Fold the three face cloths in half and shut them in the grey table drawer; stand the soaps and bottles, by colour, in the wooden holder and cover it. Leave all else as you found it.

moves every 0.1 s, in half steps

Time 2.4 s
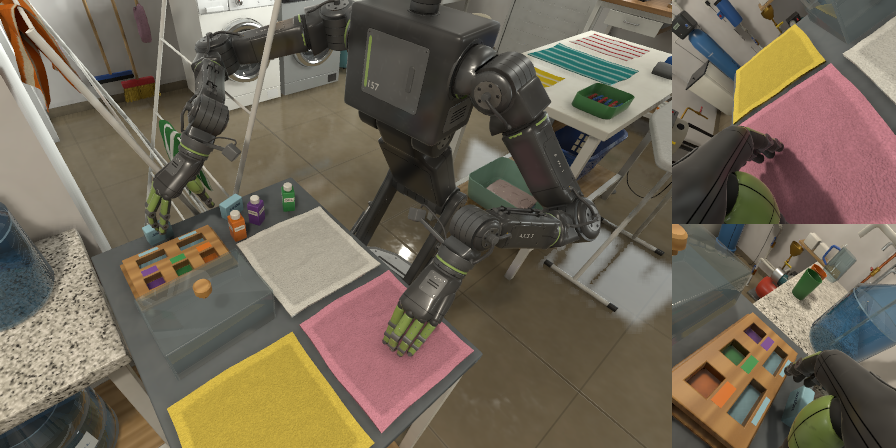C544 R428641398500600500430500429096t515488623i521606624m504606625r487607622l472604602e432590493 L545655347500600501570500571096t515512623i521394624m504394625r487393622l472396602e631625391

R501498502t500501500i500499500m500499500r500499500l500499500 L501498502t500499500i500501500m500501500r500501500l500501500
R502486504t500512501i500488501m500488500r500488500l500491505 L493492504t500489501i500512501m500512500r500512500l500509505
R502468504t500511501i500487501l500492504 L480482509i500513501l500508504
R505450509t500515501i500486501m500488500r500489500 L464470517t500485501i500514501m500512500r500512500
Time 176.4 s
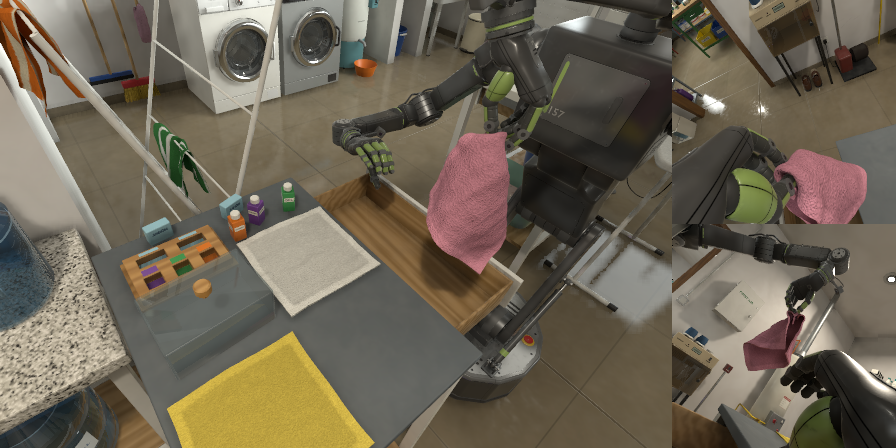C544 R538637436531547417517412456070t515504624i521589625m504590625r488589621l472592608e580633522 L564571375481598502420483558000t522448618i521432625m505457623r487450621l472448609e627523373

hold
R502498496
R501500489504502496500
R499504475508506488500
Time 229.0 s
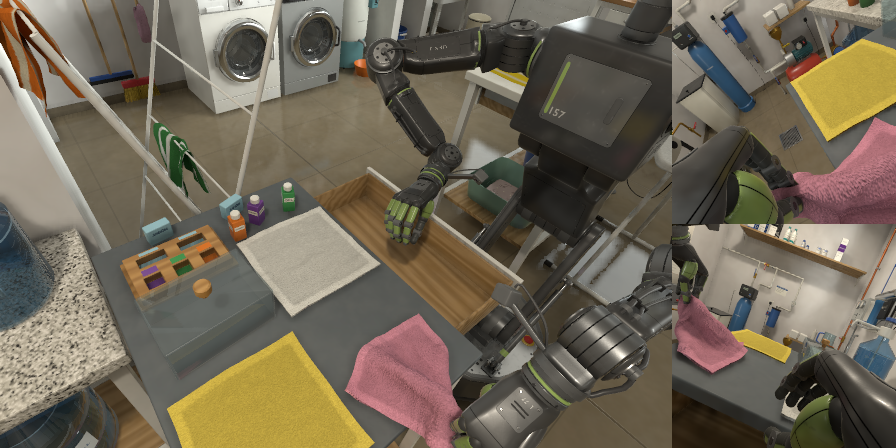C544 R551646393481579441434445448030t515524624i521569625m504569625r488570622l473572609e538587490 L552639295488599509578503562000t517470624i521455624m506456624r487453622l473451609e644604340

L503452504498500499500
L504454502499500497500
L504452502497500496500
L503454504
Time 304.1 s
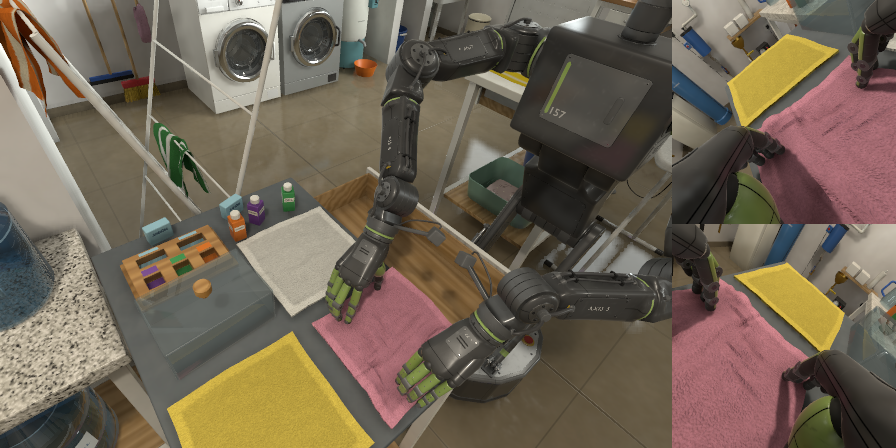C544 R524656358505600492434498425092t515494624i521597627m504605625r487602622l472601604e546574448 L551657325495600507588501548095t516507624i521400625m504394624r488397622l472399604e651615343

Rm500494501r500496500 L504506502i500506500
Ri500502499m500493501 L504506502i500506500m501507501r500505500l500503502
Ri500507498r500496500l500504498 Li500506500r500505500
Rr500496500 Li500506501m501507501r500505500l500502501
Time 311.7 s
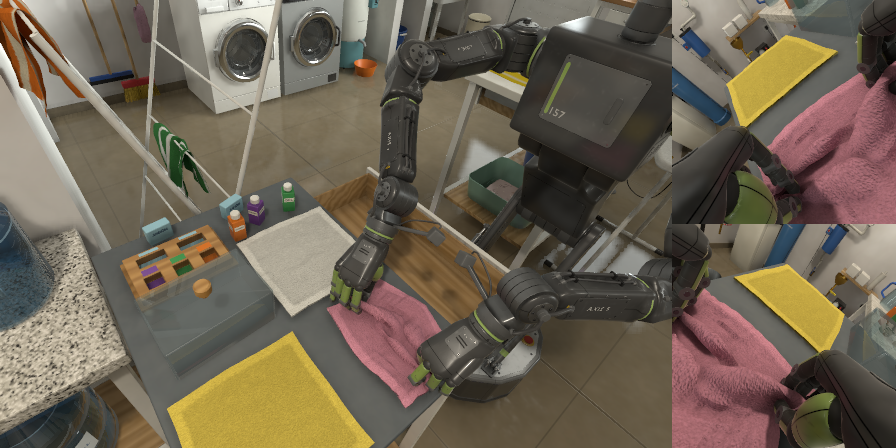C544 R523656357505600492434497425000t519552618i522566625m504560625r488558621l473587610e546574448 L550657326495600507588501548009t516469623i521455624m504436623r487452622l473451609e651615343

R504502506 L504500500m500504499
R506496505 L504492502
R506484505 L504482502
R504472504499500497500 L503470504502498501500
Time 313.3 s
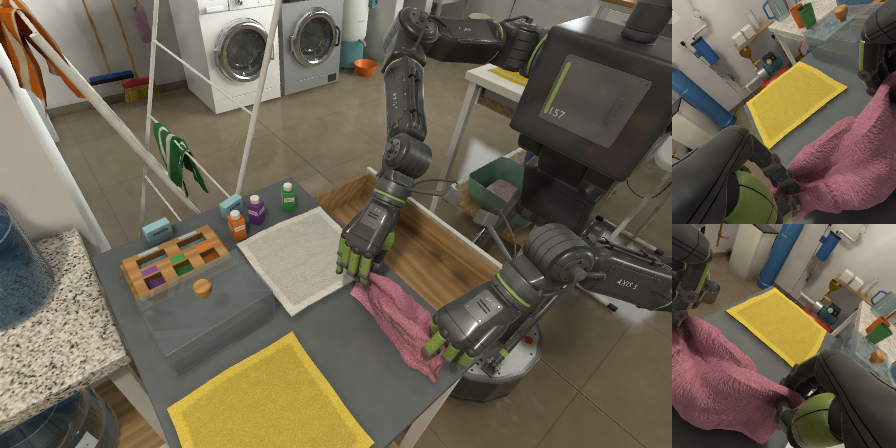C544 R525634358506599490434497425000t519552618i522566625m504559625r488558621l473587610e544561454 L551635327492599508587503549007t515469623i521455624m504438623r487453622l473451609e650609339

R504466504 L503466504501500503500
R504466504 L503466504
R504466504 L504466502
R504466502 L503468504
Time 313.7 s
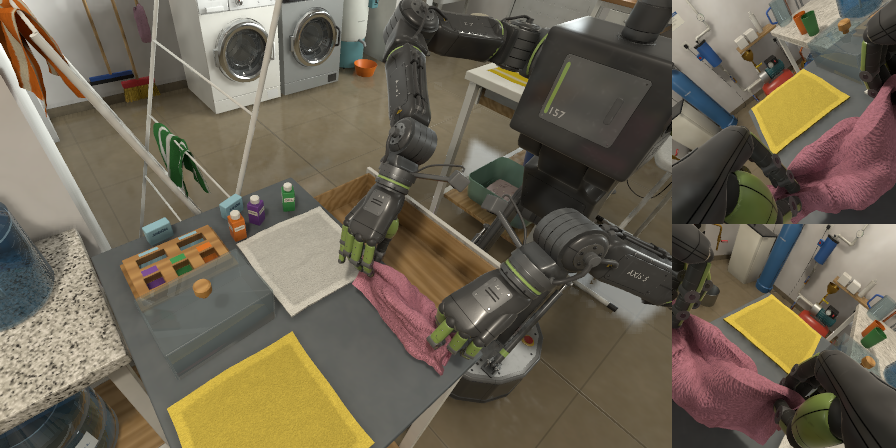C544 R526626358506599490434496425000t519552618i522566625m504559625r488558621l473587610e543557456 L551627327491599508587504549007t515469623i521455624m504438623r487453622l473451609e649606338

R503474504498500499500 L503472504499502502500
R503482504e502490501 L503480504
R503488504 L502488501
hold
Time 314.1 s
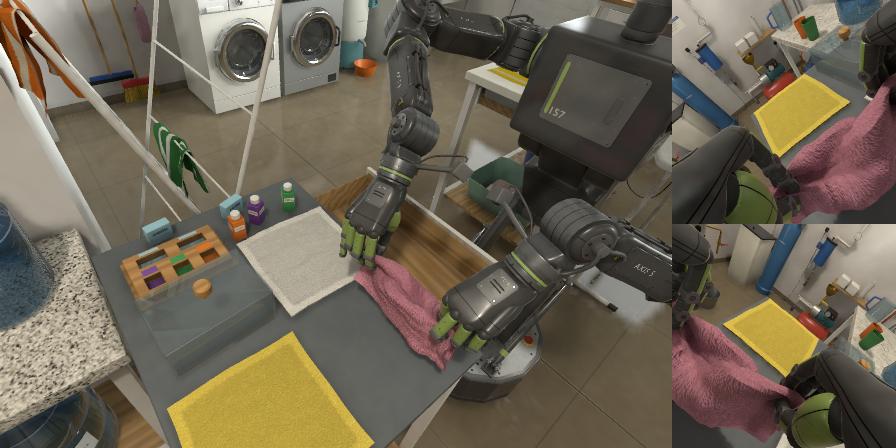C544 R526623358507599489434496425000t519552618i522566625m504559625r488558621l473587610e544554456 L551623327490599508588505548007t515469623i521455624m504438623r487453622l473451609e649605337

hold
hold
hold
hold
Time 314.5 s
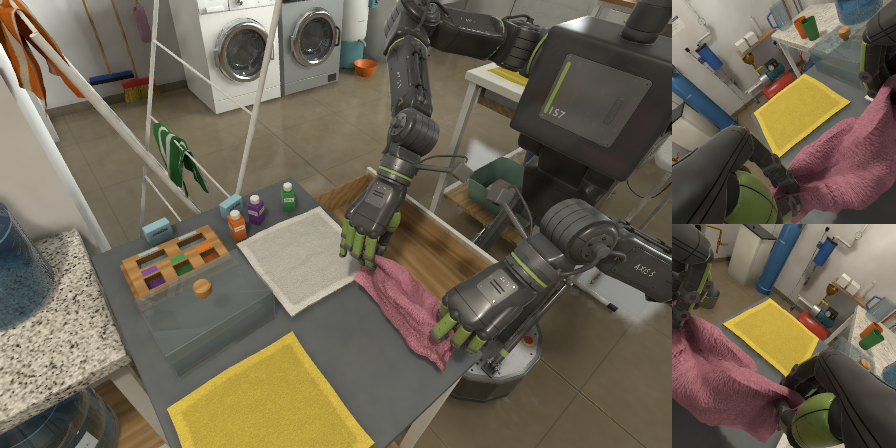C544 R526623358507599489434496425000t519552618i522566625m504559625r488558621l473587610e544554457 L551624327490599508588505548007t515469623i521455624m504438623r487453622l473451609e649605337

hold
hold
hold
hold
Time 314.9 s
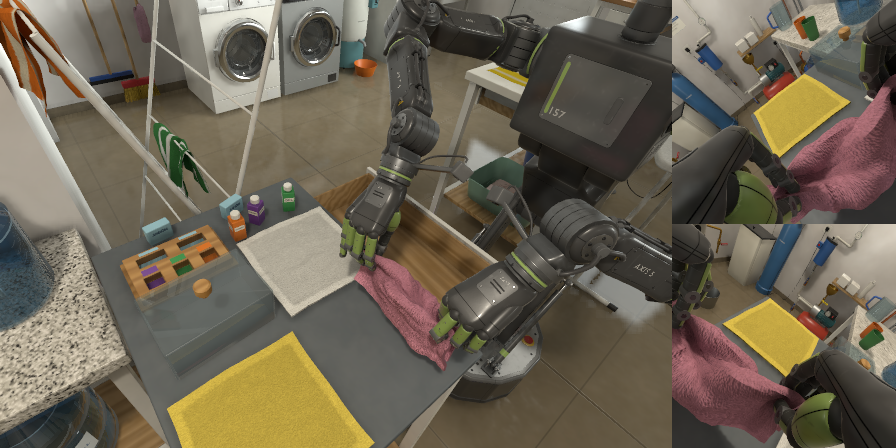C544 R526623359507599489434496425000t519552618i522566625m504559625r488558621l473587610e544554457 L551624327490599508588505548007t515469623i521455624m504438623r487453622l473451609e649605337

hold
hold
hold
hold
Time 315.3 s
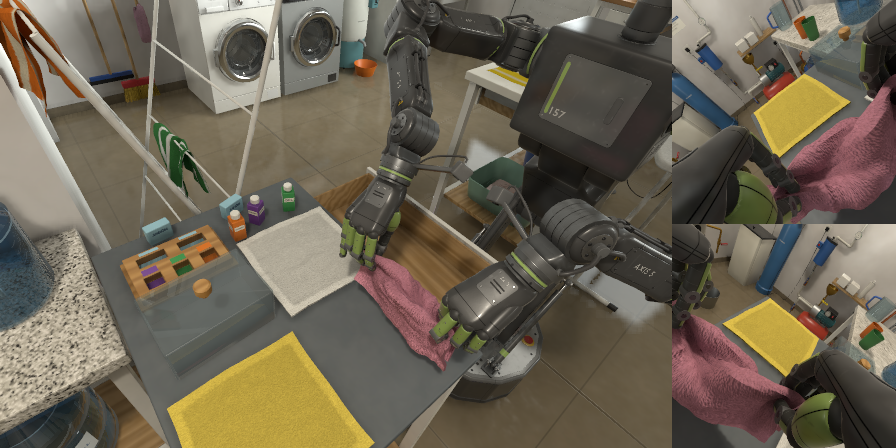C544 R526623359507599489434496425000t519552618i522566625m504559625r488558621l473587610e544554457 L551624327490599508588505548007t515469623i521455624m504438623r487453622l473451609e649605337

hold
hold
hold
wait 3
R508498511 L509498513
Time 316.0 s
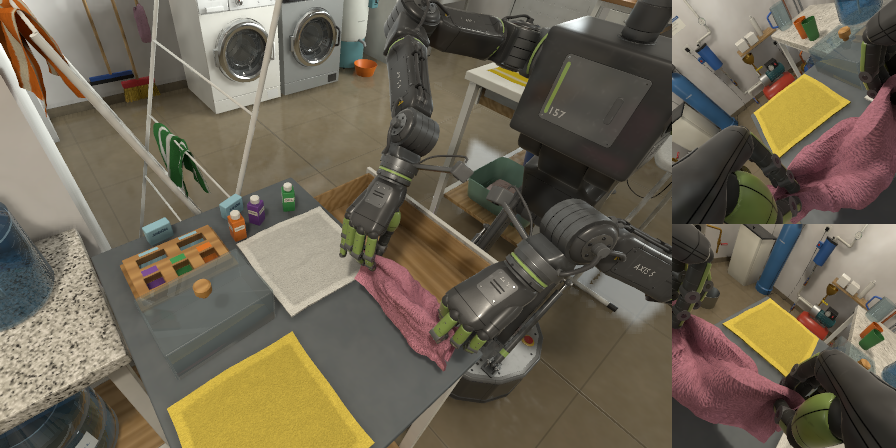C544 R526623359507599489434496425000t519552618i522566625m504559625r488558621l473587610e544554457 L551624327490599508588505548007t515469623i521455624m504438623r487453622l473451609e649605337

R515498523499500502500 L517498524499500502500
R524496537496500503500 L525498535498500504500
R531496545496500503500 L530498544
R531498549496500503500e492488538 L531498549498500504500e522514496
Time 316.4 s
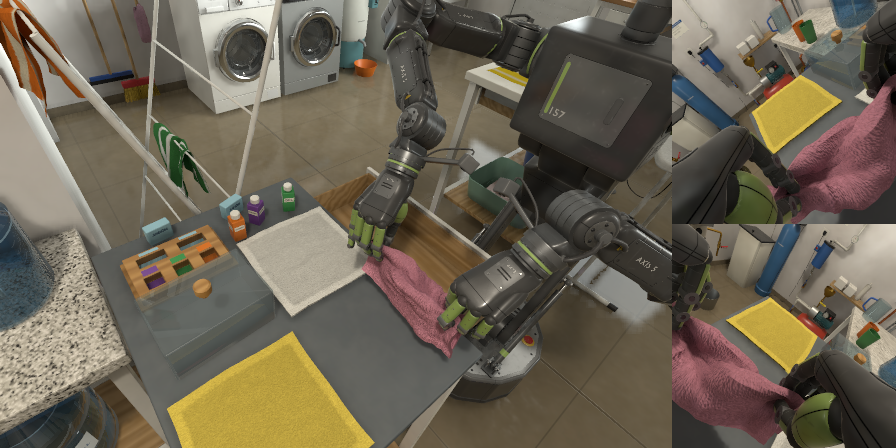C544 R530623364505599487434494425000t519552618i522566625m504559625r488558621l473587610e542552463 L555624333489599507588506548007t515469623i521455624m504438623r487453622l473451609e653608337

R530500548e493490537 L530498548498500504500
R530500548497500501500e492496538 L530500548499500502500
R528502547496500503500e492498538 L526498546498500504500
R527502549496500503500 L525500548
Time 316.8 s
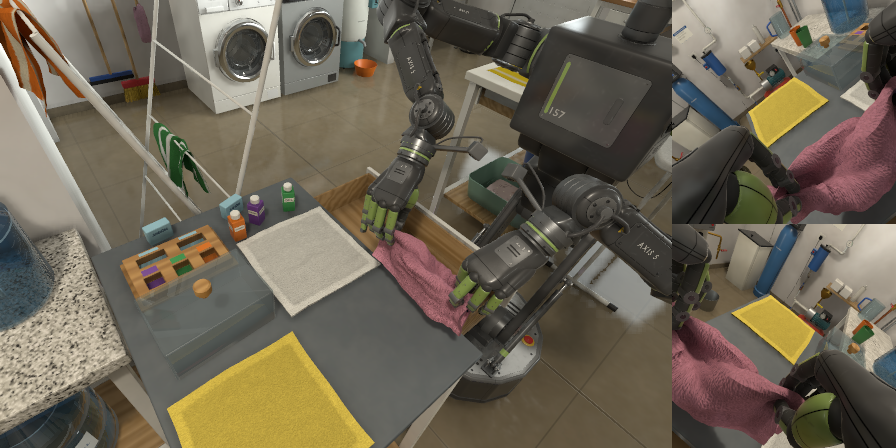C544 R537623375503599485434490426000t519552618i522566625m504559625r488558621l473587610e540550472 L562624344486599506587510548007t515469623i521455624m504438623r487453622l473451609e658612337

R527502549498498504500 L525500548498500504500
R525506553498500504500 L527504554498500504500
R526510555496500503500 L526508555497500505500
R526512555496500503500 L525514557497502505500
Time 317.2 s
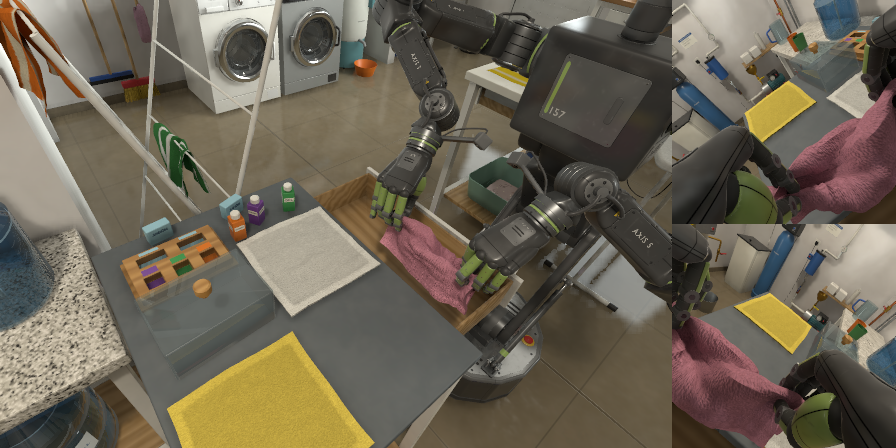C544 R541624385501598483434487426000t519552618i522566625m504559625r488558621l473587610e538553483 L567624354483598505587513548007t515469623i521455624m504438623r487453622l473451609e661616338

R525516557496500504500e496520543 L523516556497502505500
R523520556496500504500e497520546 L522520555498500504500
R520522550496500503500e497524546 L517524551498500504500
R513524545496500503500i498480493e499528538 L513526545497500505500
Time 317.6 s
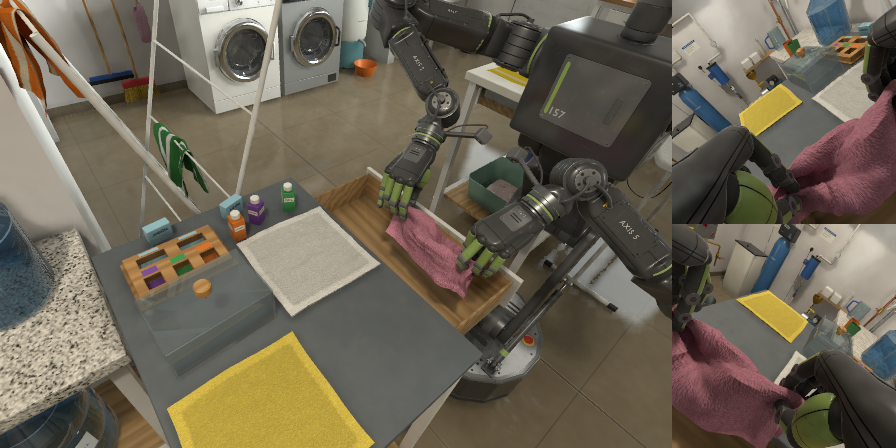C544 R546629398497598479435482426000t519552618i522566625m504559625r488558621l473587610e538557493 L571629367479598503586518548007t516469623i521454624m504438623r487453622l473451609e662621342

R508526538496500504500e499528533 L508526538496500504500i497518490
R503530530496500504500 L503530530496500504500
R498534526496500504500t501516491r500499500 L499534524496500507500
R496538522493500505500 L496540521496502509500
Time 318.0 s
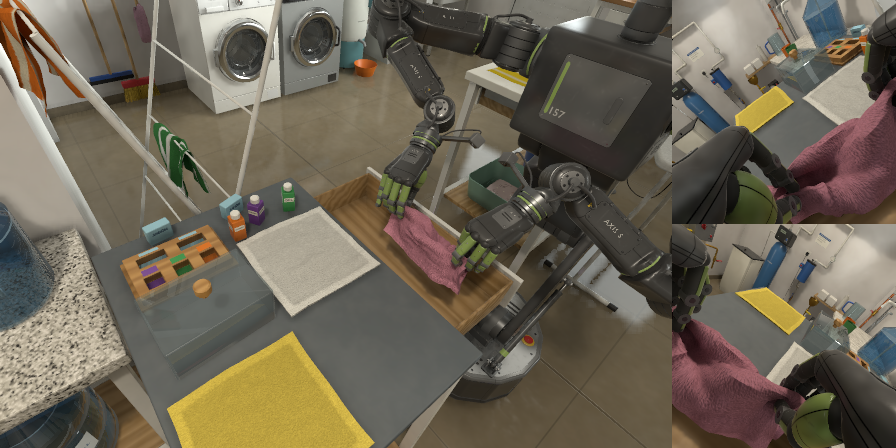C544 R547636405494597475435478427000t519552618i521566626m504559625r488558621l473587610e538564500 L572636374474597500585523547007t515468623i521454624m504439623r487453622l473451609e664626346

R495546520492500507500 L495546520496502509500
R493552519492500507500 L496552518496500509500
R493554519493500505500 L495554515496500509500
R495554515493500505500 L494554513496500509500e521520517
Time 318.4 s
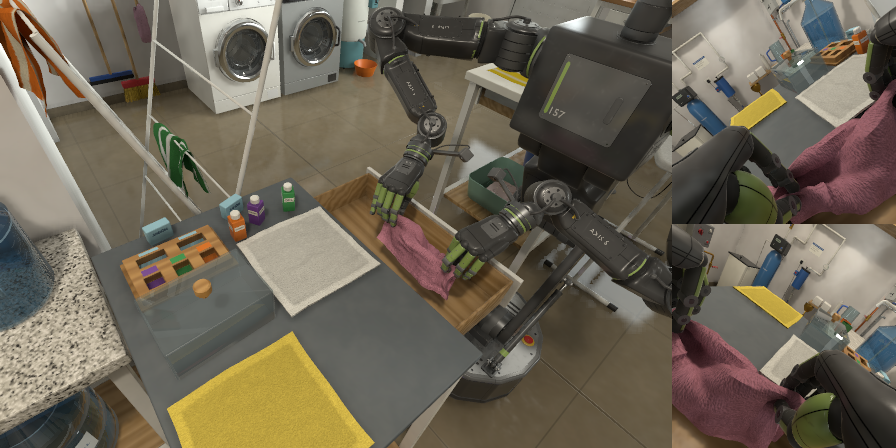C544 R545647409490595470437471428000t519552618i521566626m504559625r488557621l473587610e538575505 L570647377468595497584530546007t515468623i521454624m504439623r487453622l473451609e669632351

R494554513492500507500e509554513 L495556511496500509500e519518516
R491550504491500509500 L492554503495500511500e519516516
R487548498488500510500 L488550496494500513500
R484548492488500510500 L487548491492500512500
